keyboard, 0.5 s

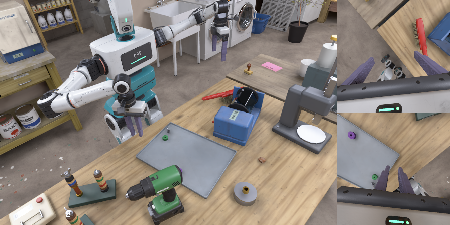R -203 696 713, 4 100 0, -97 4 23, 27. L 239 602 1230, 0 100 0, 21 0 -98, 128. Base. Camera 832, -6 64 77, 100 9 0

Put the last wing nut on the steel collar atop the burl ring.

R> d83 f38 w79 k1 q17 j2
